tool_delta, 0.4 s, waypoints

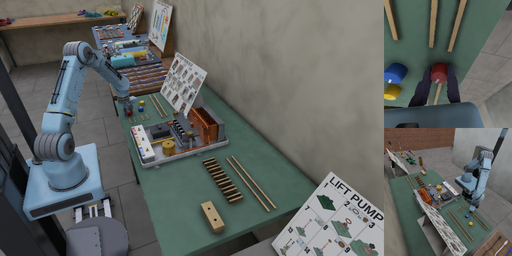R -416 754 1261, 0 100 0, -67 0 -74, 30. Base. Camera 772, -2 57 82, 100 3 0

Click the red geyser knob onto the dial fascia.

R565525454500500540470
